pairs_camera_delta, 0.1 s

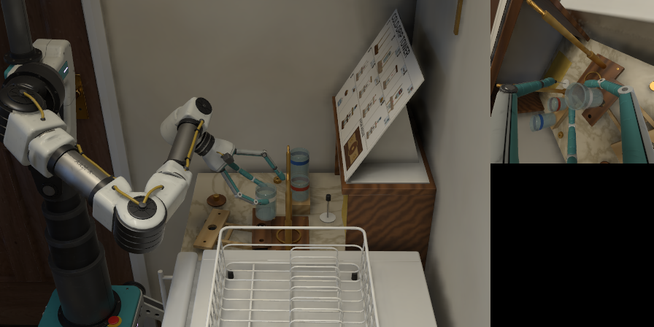R 62 67 1674, 76 53 36, -64 65 41, 68, tips 0 -48 200, 31 18 200, -33 18 200. Base. Camera 1134, -4 -83 -55

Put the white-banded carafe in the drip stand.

position x=+45 y=+28 z=-12 rotation rx=+0.0 ry=+4.2 rz=+1.6 grip=-15 thumb thumb_x=+0 thumb_y=+0 thumb_z=+0 index index_x=-9 index_y=-2 index_z=-2 middle middle_x=+9 middle_y=-3 middle_z=-2 | base forward=+0 left=+0 turn_left=+0.0
